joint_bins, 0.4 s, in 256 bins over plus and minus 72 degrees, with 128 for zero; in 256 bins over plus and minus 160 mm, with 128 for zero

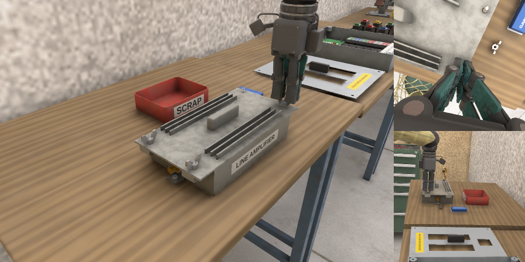R joints 150 57 39 119 -64 -80 53, 604 -332 90, 0 0 -100, -12 -99 0, 3. Torso joints 453. Camera 466 253 352, 44 -73 -52, -86 -51 -1

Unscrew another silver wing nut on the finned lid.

122 132 138 128 125 123 50 0 126
